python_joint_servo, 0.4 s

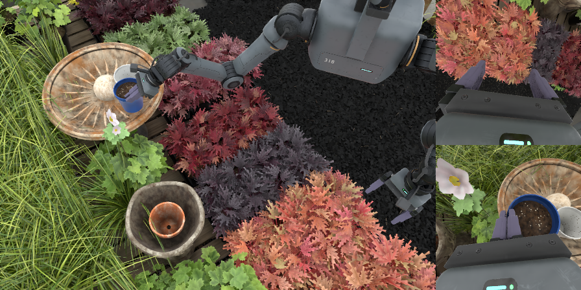R joints 15 30 47 105 -37 -87 -143, 433 -732 1160, 40 -65 -65, -79 -61 12, 6. L joints 134 23 -130 76 -61 46 -68, 607 176 1293, 14 -24 -96, -58 -80 12, 94. Torso joints 497. Camera 1124 -131 2287, -47 -17 -87, -34 94 0
right.servo_j([0.257, 0.528, 0.824, 1.825, -0.642, -1.514, -2.493])
right.gripper.move(0.006)
left.servo_j([2.345, 0.410, -2.263, 1.335, -1.067, 0.804, -1.190])
left.gripper.move(0.094)
torso.move(0.497)

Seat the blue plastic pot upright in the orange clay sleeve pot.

right.servo_j([0.245, 0.367, 0.724, 2.039, -0.622, -1.612, -2.548])
right.gripper.move(0.000)
left.servo_j([2.345, 0.409, -2.262, 1.334, -1.066, 0.804, -1.190])
